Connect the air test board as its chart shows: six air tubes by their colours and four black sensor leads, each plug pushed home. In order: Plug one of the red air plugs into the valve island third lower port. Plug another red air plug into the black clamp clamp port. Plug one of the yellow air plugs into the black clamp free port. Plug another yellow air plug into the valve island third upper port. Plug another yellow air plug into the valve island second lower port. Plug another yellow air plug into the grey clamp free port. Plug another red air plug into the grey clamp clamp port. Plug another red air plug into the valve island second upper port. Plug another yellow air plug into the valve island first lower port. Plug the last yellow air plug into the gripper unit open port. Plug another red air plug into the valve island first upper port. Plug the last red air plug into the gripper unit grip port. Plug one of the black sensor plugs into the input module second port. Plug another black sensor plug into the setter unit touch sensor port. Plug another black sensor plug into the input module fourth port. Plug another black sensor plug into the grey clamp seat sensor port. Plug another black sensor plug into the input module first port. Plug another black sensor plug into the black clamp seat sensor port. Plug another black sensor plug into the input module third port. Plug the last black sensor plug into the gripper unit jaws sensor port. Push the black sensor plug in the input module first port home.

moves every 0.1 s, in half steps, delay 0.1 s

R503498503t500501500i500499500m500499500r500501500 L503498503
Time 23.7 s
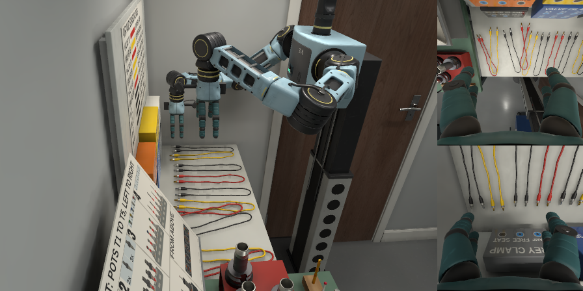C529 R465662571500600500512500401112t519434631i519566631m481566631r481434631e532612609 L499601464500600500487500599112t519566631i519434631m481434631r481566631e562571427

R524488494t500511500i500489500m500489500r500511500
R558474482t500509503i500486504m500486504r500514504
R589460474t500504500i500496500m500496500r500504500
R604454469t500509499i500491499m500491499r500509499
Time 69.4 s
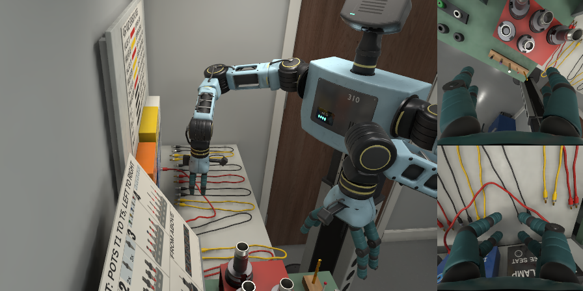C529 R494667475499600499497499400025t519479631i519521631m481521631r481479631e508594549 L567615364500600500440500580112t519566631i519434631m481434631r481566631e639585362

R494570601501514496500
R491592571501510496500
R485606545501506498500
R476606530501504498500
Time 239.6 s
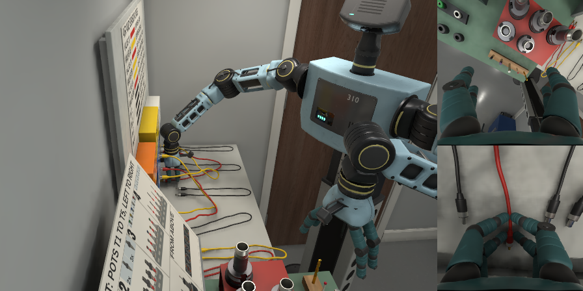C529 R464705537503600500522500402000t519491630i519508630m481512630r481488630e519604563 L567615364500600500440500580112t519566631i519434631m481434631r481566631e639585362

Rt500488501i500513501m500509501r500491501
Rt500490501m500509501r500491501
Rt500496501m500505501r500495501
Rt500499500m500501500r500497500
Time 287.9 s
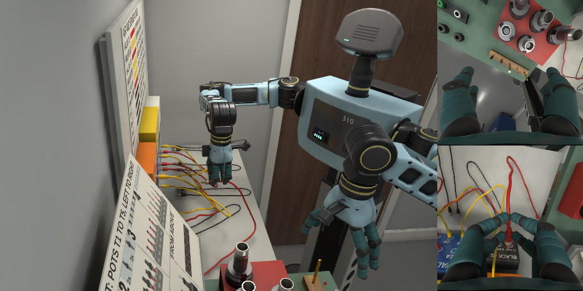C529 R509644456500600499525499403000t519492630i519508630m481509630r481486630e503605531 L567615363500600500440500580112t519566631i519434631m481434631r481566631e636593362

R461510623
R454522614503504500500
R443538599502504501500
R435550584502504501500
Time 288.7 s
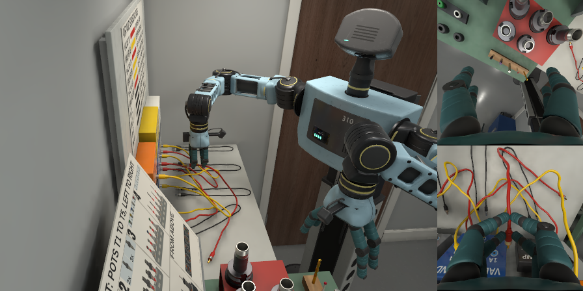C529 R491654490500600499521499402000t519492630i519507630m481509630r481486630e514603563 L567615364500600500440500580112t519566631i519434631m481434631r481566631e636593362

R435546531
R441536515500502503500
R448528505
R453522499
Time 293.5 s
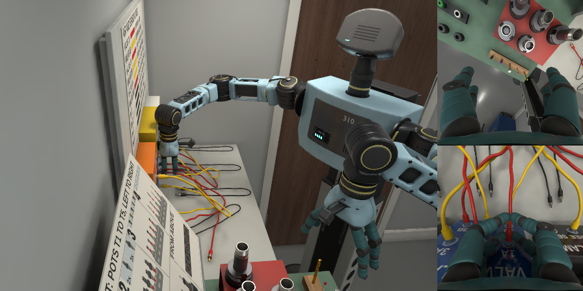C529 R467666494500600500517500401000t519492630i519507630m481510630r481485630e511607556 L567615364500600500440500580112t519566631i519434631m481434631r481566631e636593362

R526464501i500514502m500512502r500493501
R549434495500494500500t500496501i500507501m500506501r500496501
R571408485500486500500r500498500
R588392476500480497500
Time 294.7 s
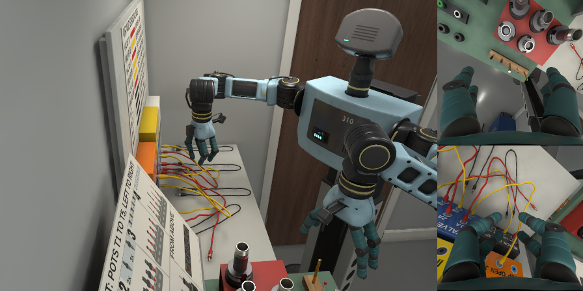C529 R498634464502600502573500432025t519479631i519521631m481520631r481480631e503598533 L567615364500600500440500580112t519566631i519434631m481434631r481566631e636593362

R539534367500424500500e500494370
R530562396499442502500
R522586426497458500500
R513602458497476500500
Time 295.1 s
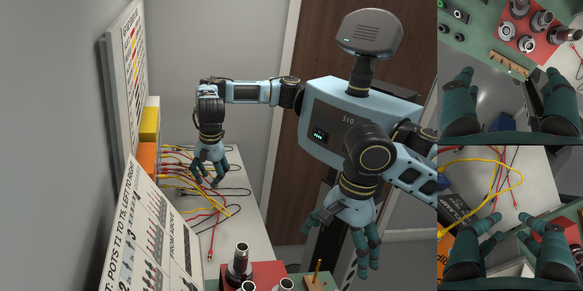C529 R503639443502600504594500465025t519479631i519521631m481520631r481480631e503598517 L567615363500600500440500580112t519566631i519434631m481434631r481566631e636593362

R508608478497486500500
R505610488497492500500
R505610491499494502500
R505610491499496502500
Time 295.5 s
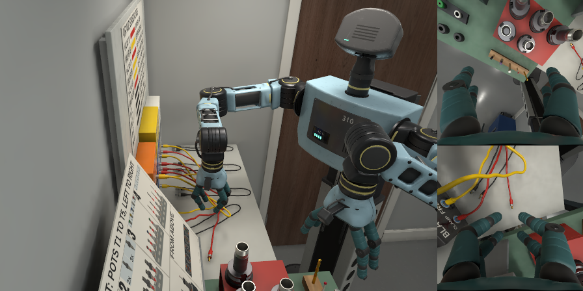C529 R505659437502600504597499477025t519479631i519521631m481520631r481480631e505607511 L567615364500600500440500580112t519566631i519434631m481434631r481566631e636593362

R505612491499496502500
R504612493497496500500
R504612493497496500500
R504610493497496500500
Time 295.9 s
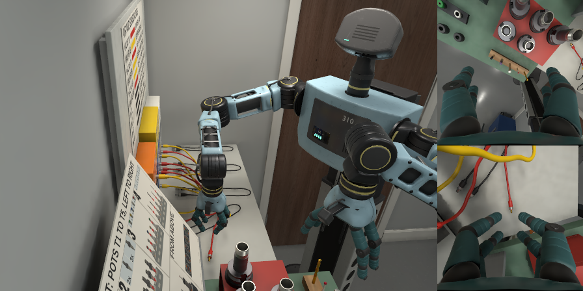C529 R506676435501600505598500479025t519479631i519521631m481520631r481480631e506614509 L567615363500600500440500580112t519566631i519434631m481434631r481566631e636593362

R504604493499496502500
R504574495499496502500
R503538500
hold
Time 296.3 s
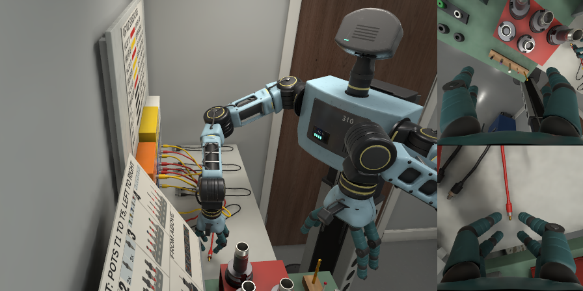C529 R506694433501600504598499482025t519479631i519521631m481520631r481480631e510622505 L567615363500600500440500580112t519566631i519434631m481434631r481566631e636593362

hold
hold
hold
hold
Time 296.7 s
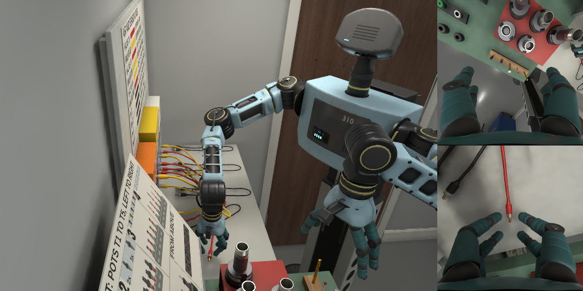C529 R506695433501600504598500482025t519479631i519521631m481520631r481480631e510622506 L567615363500600500440500580112t519566631i519434631m481434631r481566631e636593362

hold
R500500506
hold
hold
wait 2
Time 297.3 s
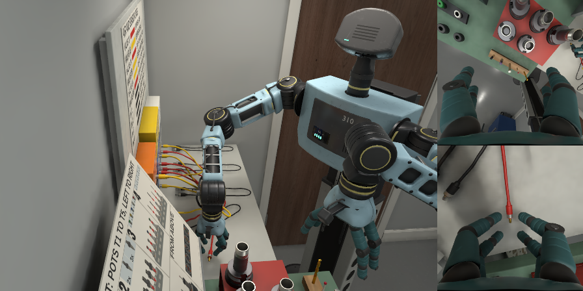C529 R506695434501600504598500482025t519479631i519521631m481520631r481480631e510622506 L567615363500600500440500580112t519566631i519434631m481434631r481566631e636593362

R503512518500498500500
R505524537500494500500
R506532551500492500500
R508534552500490500500
R506536542
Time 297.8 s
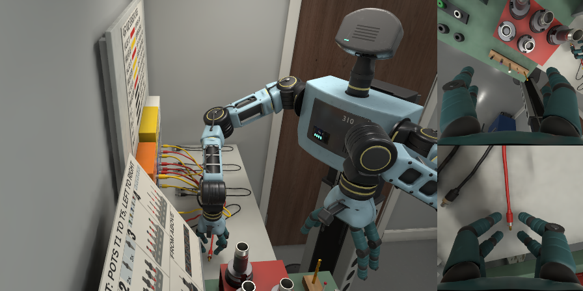C529 R507699439501600504599500486025t519479631i519521631m481520631r481480631e509623512 L567615363500600500440500580112t519566631i519434631m481434631r481566631e636593362

R505536528
R502536515500498500500
R502532507
R502522504
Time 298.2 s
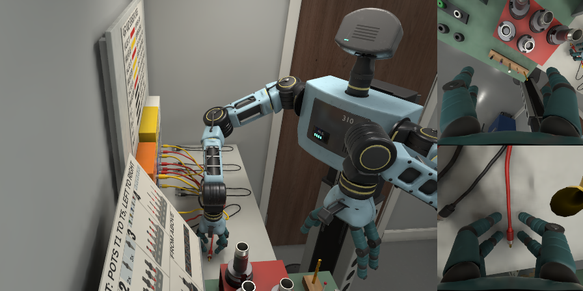C529 R507705444501600504599500488025t519479631i519521631m481520631r481480631e509625514 L567615364500600500440500580112t519566631i519434631m481434631r481566631e636593362

Rr500499500
hold
R500514503m500502501
Rr500500501
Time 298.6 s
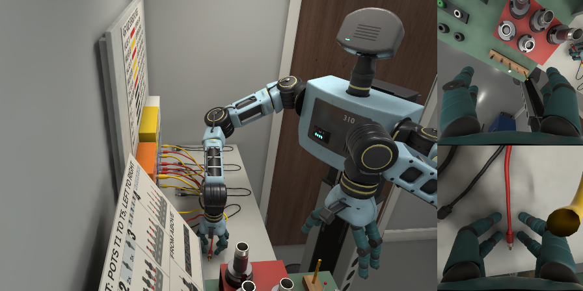C529 R507706444500600503599500488025t519479631i519521631m481519630r481479630e510626514 L567615364500600500440500580112t519566631i519434631m481434631r481566631e636593362

hold
Rt500506500i500495500m500492501r500509501
Rm500491501
Ri500495500
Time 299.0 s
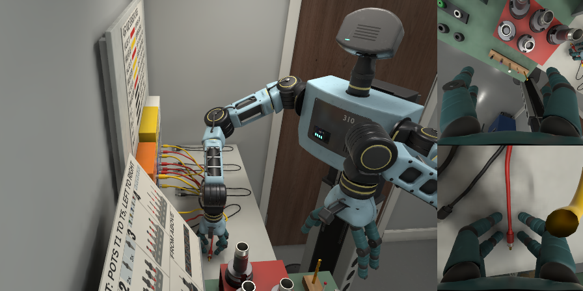C529 R507705444500600502599500488019t519483631i519518631m481519631r481481632e510626515 L567615364500600500440500580112t519566631i519434631m481434631r481566631e636593362

Rt500506500i500495500m500494500r500506500
Ri500495500m500494499r500507499
Rt500502499i500497499m500495498r500505498
Rt500507497i500490496m500486495r500514495
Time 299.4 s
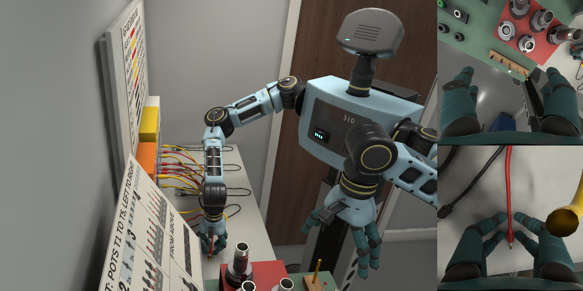C529 R507705443500600502599500488008t519489631i519513631m481515631r481483631e510626515 L567615364500600500440500580112t519566631i519434631m481434631r481566631e636593362

Rt500511495i500483493m500480492r500521492
Rt500512495i500482492m500480492r500522492
R505514504i500485493m500482492r500521492
R505512504
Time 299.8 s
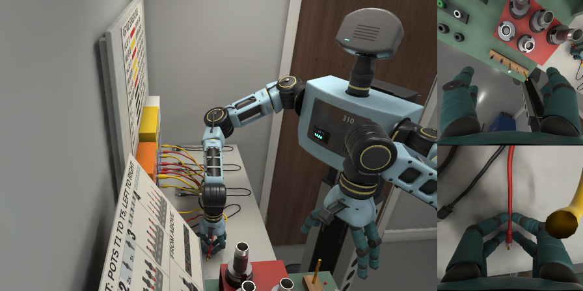C529 R507706443500600502599501488001t519491630i519509629m481510630r481486630e510626515 L567615364500600500440500580112t519566631i519434631m481434631r481566631e636593362

R505508504
R505504504
R503498503
R505486504
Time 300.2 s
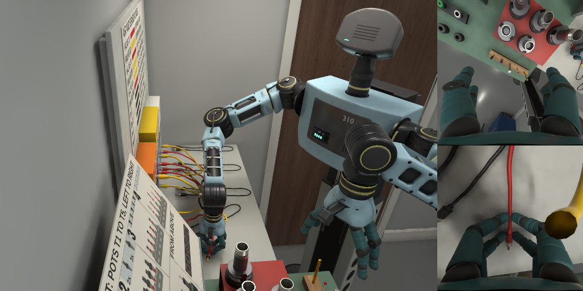C529 R507706443500600503599500488001t519491630i519509629m481510630r481486630e510626515 L567616363500600500440500580112t519566631i519434631m481434631r481566631e636593362

R505472504
R503466503
Rm500481491
hold
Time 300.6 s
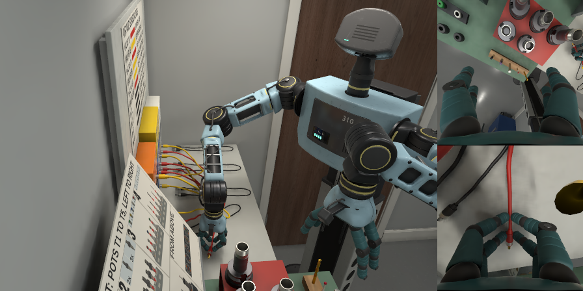C529 R507702444500600504599500488001t519491630i519509629m481511630r481487631e509625515 L567615364500600500440500580112t519566631i519434631m481434631r481566631e636593362

hold
hold
hold
R500460482499526502500e495482485
R499420462497550500500
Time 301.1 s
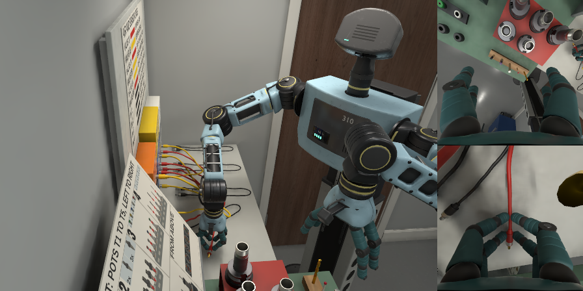C529 R507701444501600504599500488001t519491630i519509629m481511630r481487631e509624515 L567615363500600500440500580112t519566631i519434631m481434631r481566631e636593362

R497390452497570500500
R494378458497576500500
R491374476496578502500
R487370494497578503500
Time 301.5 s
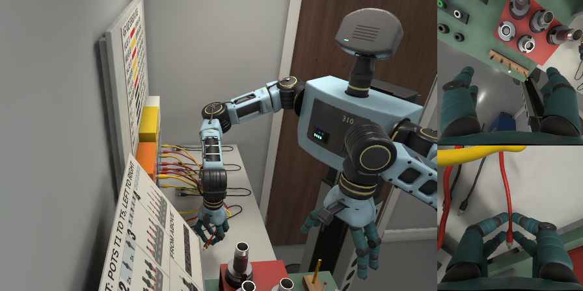C529 R507685437501600502589500455001t519491630i519509629m481511630r481487631e507619512 L567615363500600500440500580112t519566631i519434631m481434631r481566631e636593362

R483370507497576503500
R479370511497576503500e488452508
R470376516499572502500e488446511
R458384524499568502500e489448512
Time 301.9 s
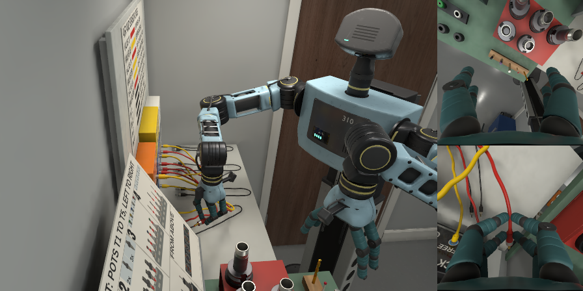C529 R504663436499600499560500420001t519491630i519508629m481511630r481487631e505611513 L567615364500600500440500580112t519566631i519434631m481434631r481566631e636593362

R441400531499558502500
R429418536500548503500
R425444530502534501500
R428468522502522501500
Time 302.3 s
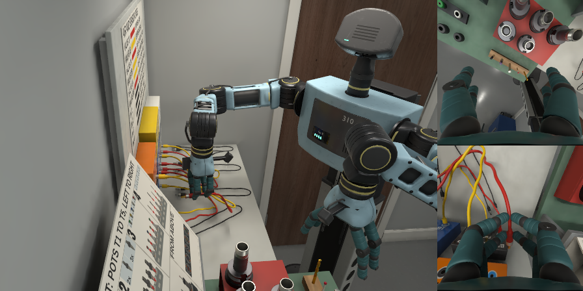C529 R495645440498600499528499404001t519491630i519508629m481511630r481487631e503603516 L567615363500600500440500580112t519566631i519434631m481434631r481566631e636593362

R435488510
R445498505
R463500502
hold
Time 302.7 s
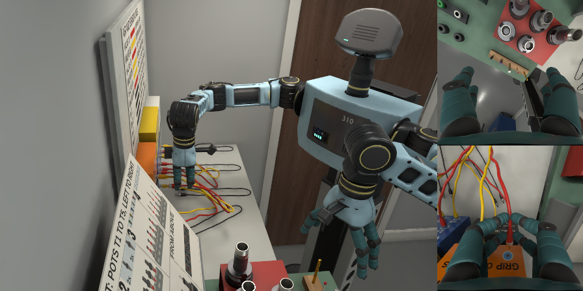C529 R483641442498600500518500402001t519492630i519508629m481511630r481487631e503601516 L567615364500600500440500580112t519566631i519434631m481434631r481566631e636593362

hold
hold
hold
hold
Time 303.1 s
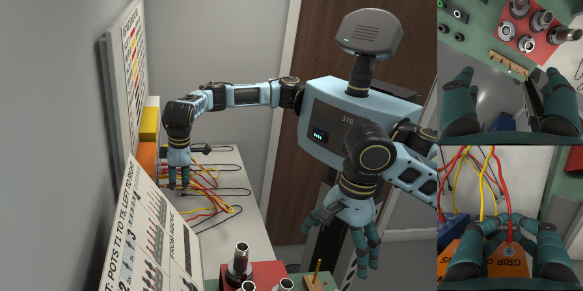C529 R480641443498600500518500402001t519492630i519508629m481511630r481487631e503601515 L567615364500600500440500580112t519566631i519434631m481434631r481566631e636593362

hold
R497498500
R492498501500502500500
R489496501499504502500
R489500501
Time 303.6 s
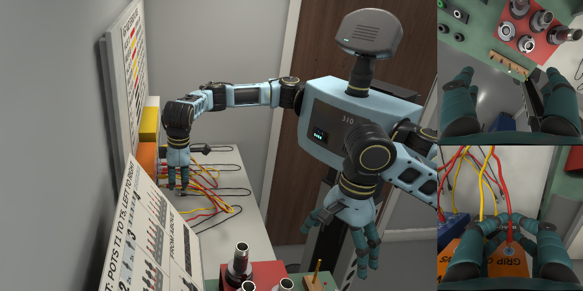C529 R480641442498600500518500402001t519492630i519509629m481511630r481487631e503601515 L567615364500600500440500580112t519566631i519434631m481434631r481566631e636593362

R489502501
R489504501
R490502499
R493500502
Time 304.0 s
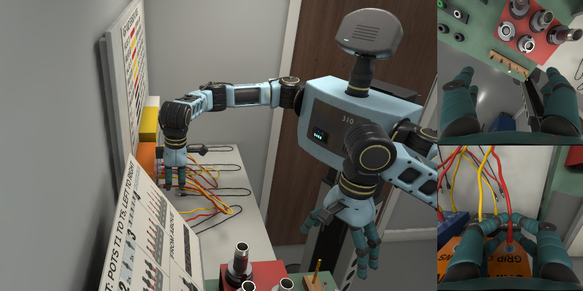C529 R477642442497600499517500401001t519492630i519509629m481511630r481487631e504601514 L567615364500600500440500580112t519566631i519434631m481434631r481566631e636593362

hold
hold
R499500502
hold
